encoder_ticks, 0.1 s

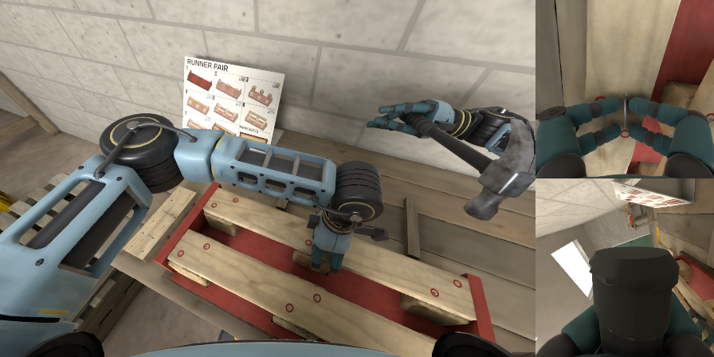R joints 89 70 -99 75 7 74 -82, 541 -278 259, 22 98 3, -31 10 -95, 0, tips 18 24 127, 19 33 141, -19 13 140, -19 -10 139. L joints 92 -7 -94 98 -89 85 -89, 292 -127 71, 0 0 -100, -97 23 -1, 8, tips 19 12 109, 19 -12 109, -19 -12 109, -19 12 109. Torso joints 633. Base. Head 0 50. Camera 130 -3 516, 63 0 -77, 0 -100 0
3063,2847,922,2896,2126,2887,1116,0,18,24,127,19,33,141,-19,13,140,-19,-10,139,3095,1971,976,3167,1033,3017,1040,8,19,12,109,19,-12,109,-19,-12,109,-19,12,109,633,0,0,2048,2049,2622

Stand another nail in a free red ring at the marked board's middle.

3072,2849,917,2899,2116,2884,1149,0,18,56,90,19,-25,123,-20,4,138,-19,-10,139,3094,1970,974,3167,1032,3016,1041,9,19,12,109,19,-13,109,-19,-12,109,-19,13,109,634,0,0,2048,2048,2622
